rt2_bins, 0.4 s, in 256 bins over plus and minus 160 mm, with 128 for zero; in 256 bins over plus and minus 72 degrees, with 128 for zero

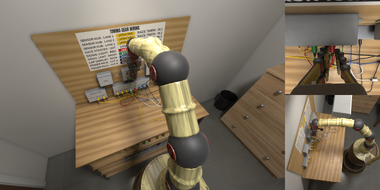R 721 -36 208, 16 0 -99, 3 -100 1, 12. Base. Head -22 48. Camera 48 161 779, 62 -25 -74, -37 -93 0

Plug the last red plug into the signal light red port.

0 126 128 127 128 129 128 200 128 128 128 128 128
